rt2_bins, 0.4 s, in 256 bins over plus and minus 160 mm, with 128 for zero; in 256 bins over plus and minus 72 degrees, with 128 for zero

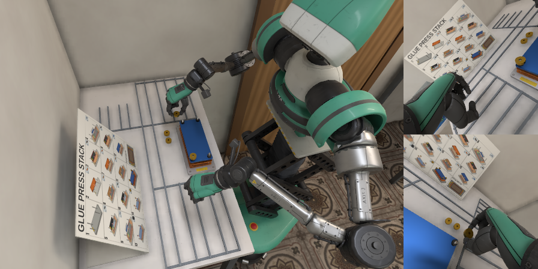R 436 -177 111, 1 1 -100, 100 0 1, 10, tips 15 30 124, 15 65 125, 7 45 63, -10 42 56, -22 42 51. L 433 190 121, -1 -1 -100, -95 32 1, 9, tips 18 -30 107, 18 -64 108, 7 -43 74, -10 -40 66, -21 -39 60. Base. Camera 585 576 948, -21 -59 -78, -97 25 6

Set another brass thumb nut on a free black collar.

0 114 135 125 128 128 128 255 128 128 128 128 128 128 128 128 128 128 128 128 128 128 128 128 128 128 128 128 128 232 128 128 128 128 128 128 128 128 128 128 128 128 128 128 128 128 128 128
